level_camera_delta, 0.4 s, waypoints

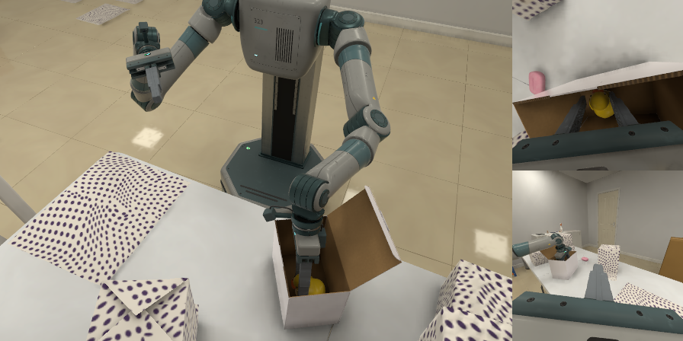R -265 590 866, 27 18 -95, -96 14 -25, 0. L 118 854 457, 0 95 -32, 1 32 95, 56. Camera 915, 1 71 70, 100 -1 0

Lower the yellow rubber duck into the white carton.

R510510479500499501500 L500476500
